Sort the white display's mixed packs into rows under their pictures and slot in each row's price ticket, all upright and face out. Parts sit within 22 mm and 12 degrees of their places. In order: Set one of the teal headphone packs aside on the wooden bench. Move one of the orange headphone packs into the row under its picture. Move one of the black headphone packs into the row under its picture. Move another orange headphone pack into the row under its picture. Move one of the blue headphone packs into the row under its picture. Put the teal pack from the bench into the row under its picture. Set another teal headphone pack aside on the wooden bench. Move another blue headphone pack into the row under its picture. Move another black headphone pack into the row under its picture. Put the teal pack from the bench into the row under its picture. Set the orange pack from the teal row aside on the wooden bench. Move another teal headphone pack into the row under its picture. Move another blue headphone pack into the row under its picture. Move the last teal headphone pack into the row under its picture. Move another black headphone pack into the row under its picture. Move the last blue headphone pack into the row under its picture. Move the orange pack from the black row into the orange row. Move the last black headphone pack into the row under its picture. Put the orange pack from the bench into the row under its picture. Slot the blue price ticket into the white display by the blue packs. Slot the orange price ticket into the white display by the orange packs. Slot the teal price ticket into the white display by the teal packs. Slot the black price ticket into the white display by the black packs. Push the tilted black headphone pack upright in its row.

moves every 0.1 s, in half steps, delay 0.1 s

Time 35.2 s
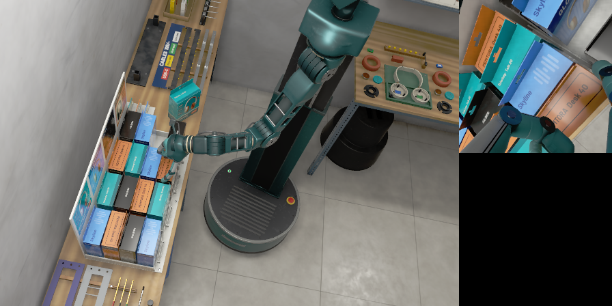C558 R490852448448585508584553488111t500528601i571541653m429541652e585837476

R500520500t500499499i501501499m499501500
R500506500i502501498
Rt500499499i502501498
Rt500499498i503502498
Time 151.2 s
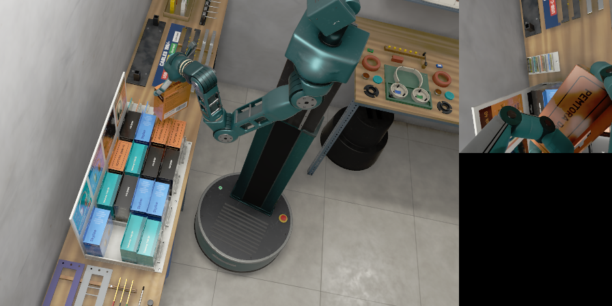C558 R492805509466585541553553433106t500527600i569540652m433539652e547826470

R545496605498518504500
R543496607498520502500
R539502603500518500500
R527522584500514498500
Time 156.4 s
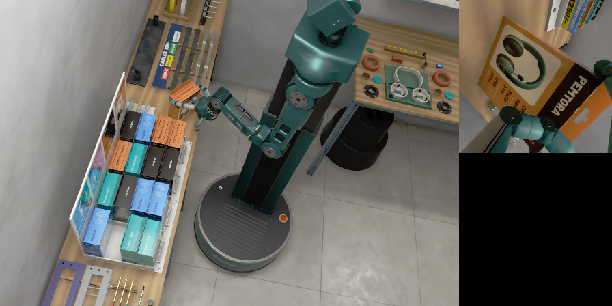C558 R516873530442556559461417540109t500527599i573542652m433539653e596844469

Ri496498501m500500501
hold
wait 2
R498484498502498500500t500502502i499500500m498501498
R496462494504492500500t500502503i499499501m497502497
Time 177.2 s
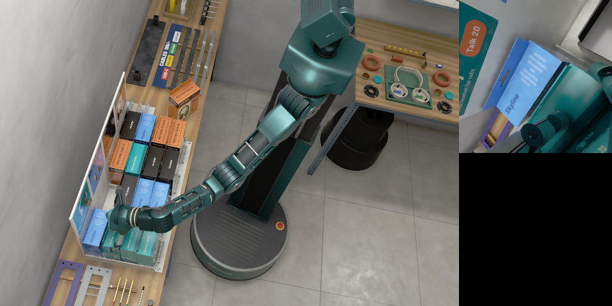C558 R452857384448585510584553485112t500535635i567539653m431540651e548819417

Ri501500501m503498503
Ri499499501
Ri498499502
hold
Rm503498502
Ri498499502
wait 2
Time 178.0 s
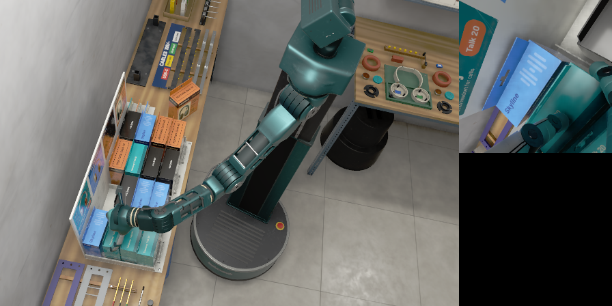C558 R452857384448585509584553485114t500535635i569540654m429541653e548819417

hold
hold
R500482500
R498460500
R494430501
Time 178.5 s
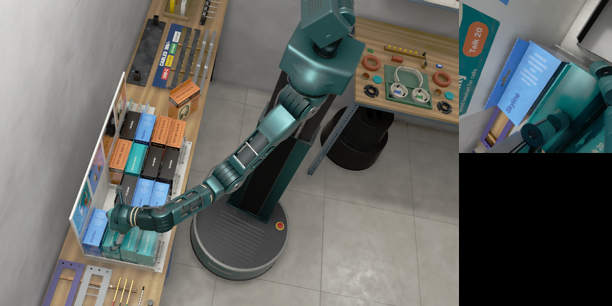C558 R452855384448585510584553485114t500535635i569540655m430540654e548819417

R486416501i503502498m497502498
R464434503i503502498m496502498
R444466505i503502498
R434492506
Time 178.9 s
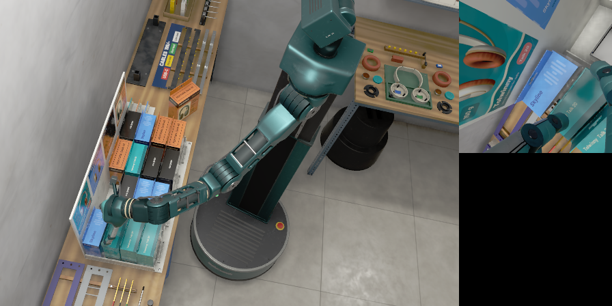C558 R447841384448585510584553485115t500535635i570541654m429541653e544815416

R438508505
R458530504
R480548502
R494556501500498502500
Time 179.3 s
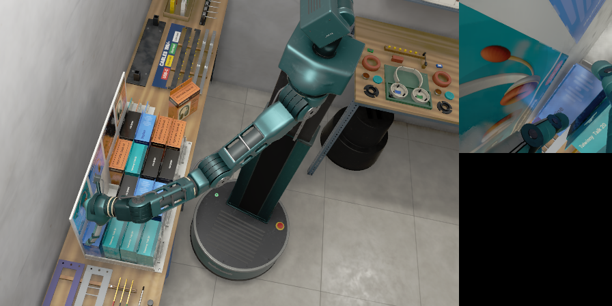C558 R436843385449585510584552485116t500535635i571541653m428541652e535805414

R500552498
R500546498
R500536500
R500522500
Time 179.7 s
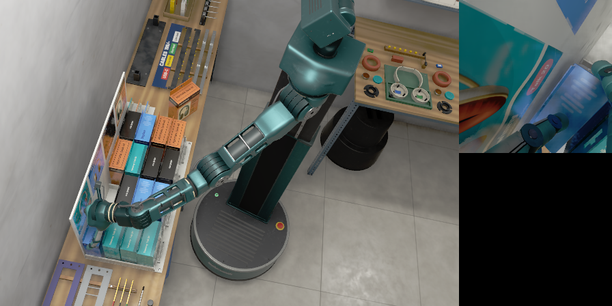C558 R436855385448585510583553486116t500535635i571541653m428541652e534803414

hold
hold
hold
Ri501500499m501499500
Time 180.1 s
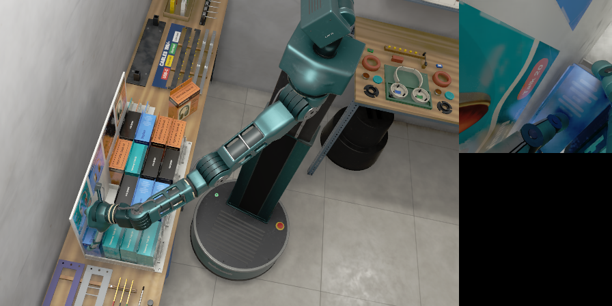C558 R436856385448585509583553486116t500535635i571541653m428541652e534802414

hold
Ri500500499
Ri499499500m502499500
Ri498499500
Ri498499500m502499500
Ri498499500m502499500
Ri498499500m503498500
Ri497498500
Ri496498501m505497501
Ri494497501m507496502
Ri492495502m509495503
hold
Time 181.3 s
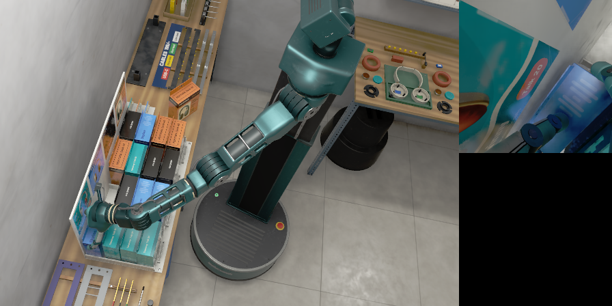C558 R436857385448585510583553486113t500535635i569540652m431540652e534802414

hold
Ri496498502m503498501
Ri494496502m504498501
Ri493496503m505497501
Ri491495503
Ri491495503m507496502
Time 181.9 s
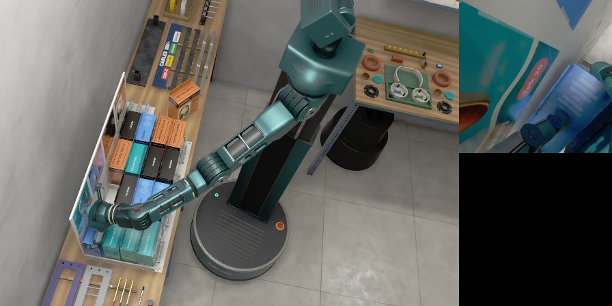C558 R436857385448585509583553486112t500535635i569540652m431540652e534802414

Rm509495502
R500488500
R500472500
R500446502
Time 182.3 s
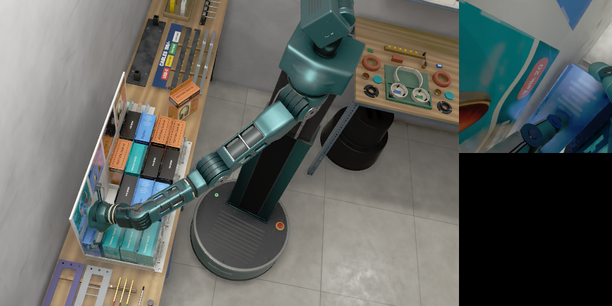C558 R436856385448585510583553486112t500535635i568539653m432540652e534803414

R502418502
R502398500
R502390500
R502392500
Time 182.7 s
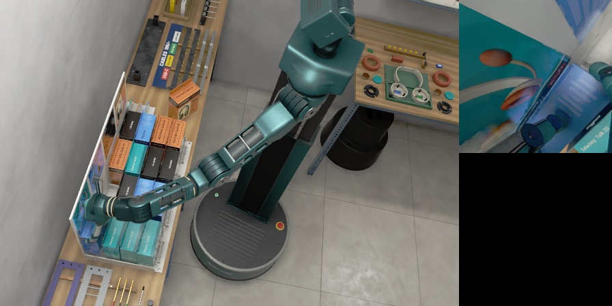C558 R436841385448585509583553486111t500535635i568539653m432539652e535805415

R502396500
R502400500
R502402502
R506414522
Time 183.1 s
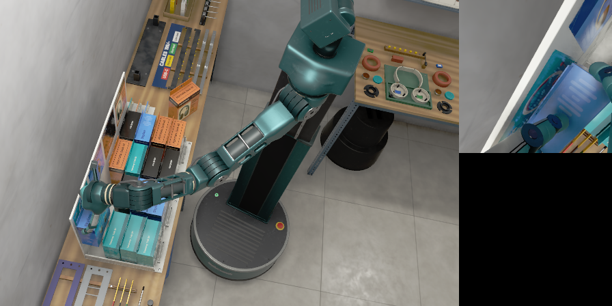C558 R436819385448585509583553486111t500535635i568539653m432539652e533800413

R511438557
R514464589
R515486609500498498500
R515496611
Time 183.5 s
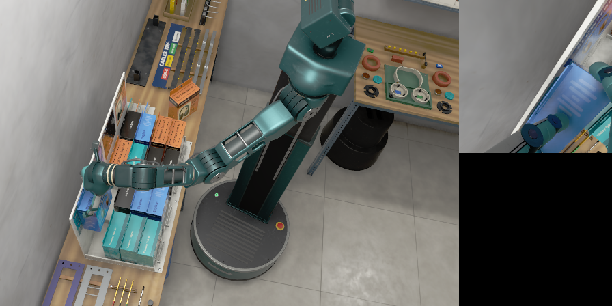C558 R438805395448585509583553486111t500535635i568539653m432539652e531801417

R517500609500498500500
R515508585
R511520555
R504520526
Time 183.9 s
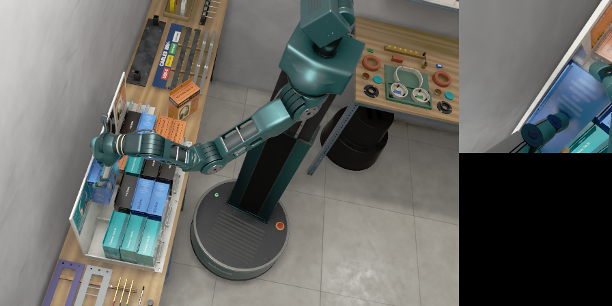C558 R441806417447585508584553487111t500535635i568539653m432539652e531810429

R501510508
R500502500
hold
hold
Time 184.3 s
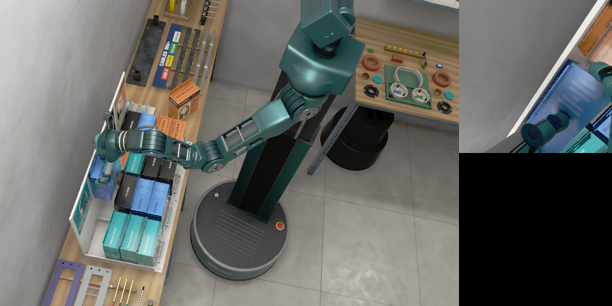C558 R441809421448585508584553487111t500535635i568539653m432539652e533813431

R498516502
R496536502
R496558502
R498570500
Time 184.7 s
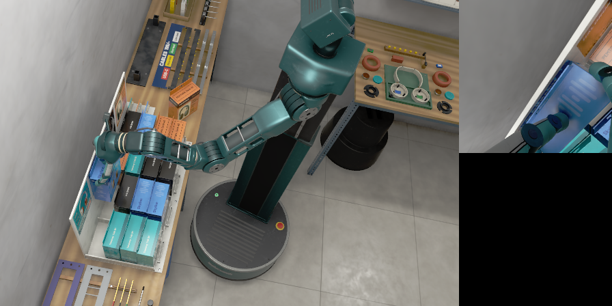C558 R441812421448585509584553487111t500535635i568539653m432539652e534814432

R500588500500498500500
R502600500
R504608500
R504608500
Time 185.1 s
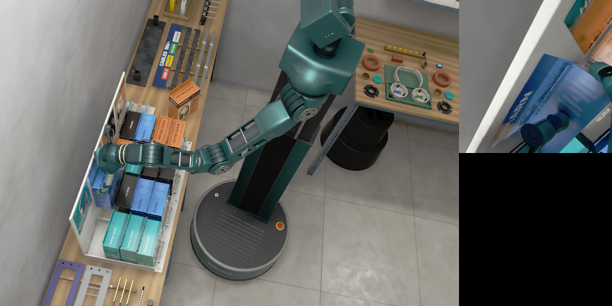C558 R440830421448585508584553488111t500535635i568539653m432539652e540821435

R502600500
R500584500
R500560500
R502538500
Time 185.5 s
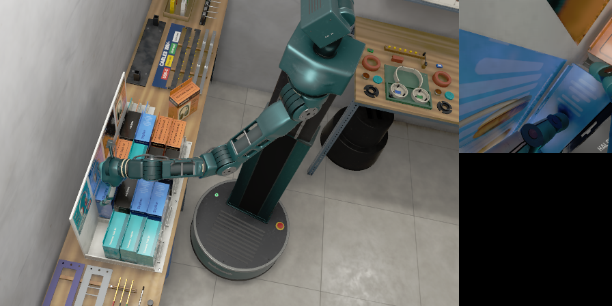C558 R441849421448585508584553488111t500535635i568539653m432539652e546827437

R502518500
hold
R502500500
hold
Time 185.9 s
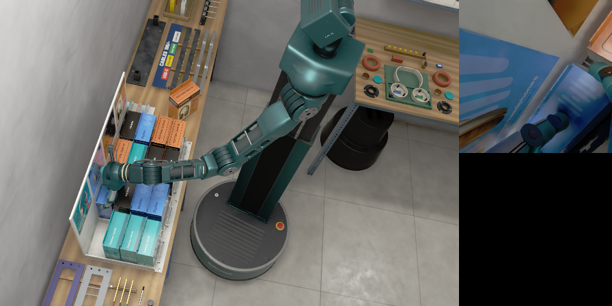C558 R441857421447585508584553488111t500535635i568539653m432539652e547827437

Ri501500501m499500501
Ri499499501m501499502
Ri498499502m502499502
Ri498499502m502499502
Rm501499501
Ri500500501m500500501
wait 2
Ri503502498m498501498
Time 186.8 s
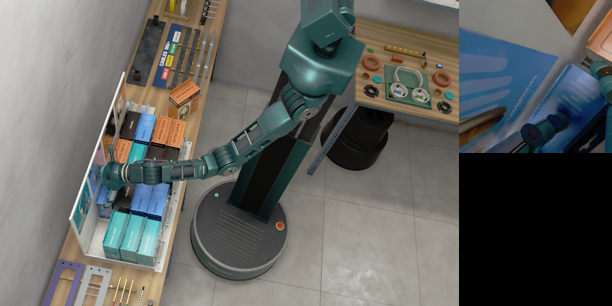C558 R441857421448585508584553487116t500535635i570540654m428541653e547827437

Rm497502497
hold
R500500500i501500499m500500499
Ri499500500m502499501
R500500500
hold
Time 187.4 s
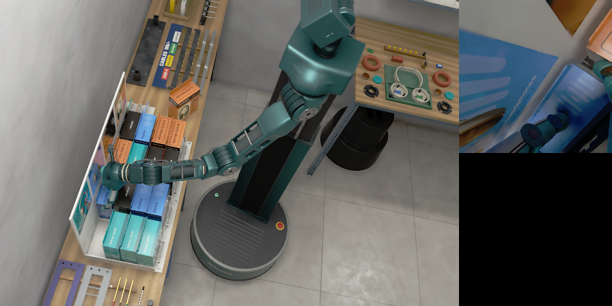C558 R441857421448585508584553488118t500535635i572542652m427542651e547827437

Rm501499501
R500502500
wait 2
R500482500
R500460500
R500430504
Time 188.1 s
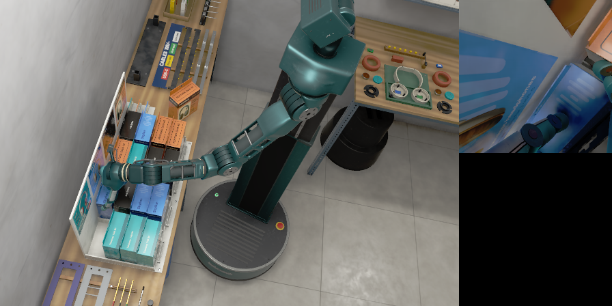C558 R441856421448585508584553488117t500535635i572541652m428541652e547827437

R509416515
R528432546
R547464576
R558488593
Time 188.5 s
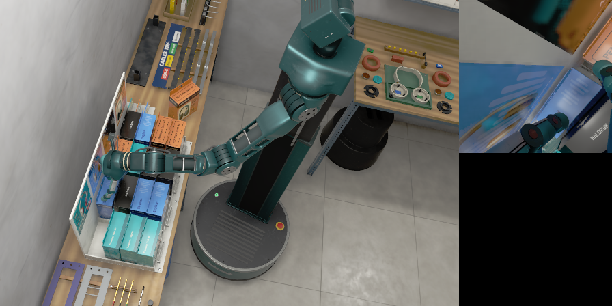C558 R443841425447585508584553488117t500535635i572541652m429541652e546827438

R560498597
R558502593
R551506586
R537516561
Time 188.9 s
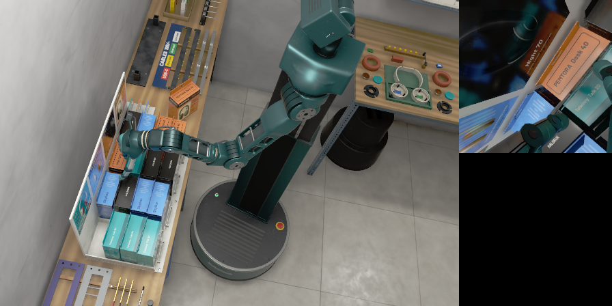C558 R456840445447585508584553488117t500535635i572541652m429541652e556835448

R521524534
R507520513
hold
R500502500500498500500
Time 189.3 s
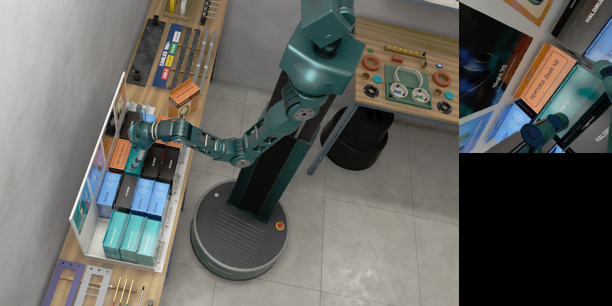C558 R461843454447585508584553488117t500535635i572541652m429541652e563838452

hold
hold
R500518498
R500538498
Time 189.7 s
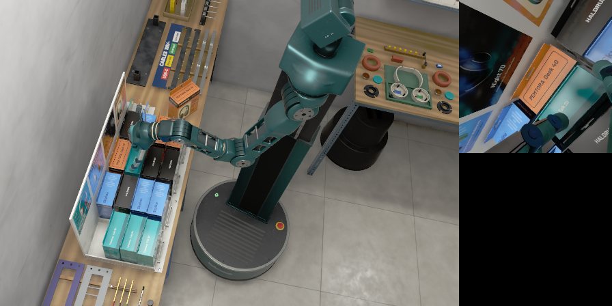C558 R461844454447585507584553488117t500535635i572541652m429541652e563838452

R500548498
R500542500
R500526496
R499508492
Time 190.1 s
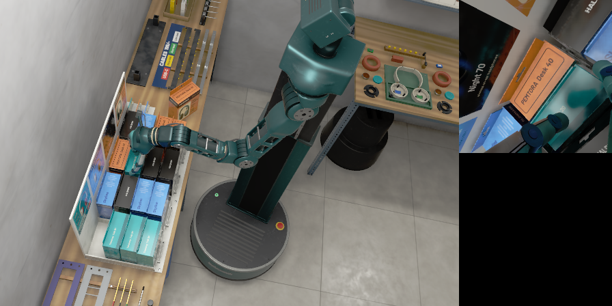C558 R461851454448585507584553488117t500535635i572541652m429541652e566839453

R499504492m500500501
R498504496m500500501
R501502506m501500501
R501502514m499501500
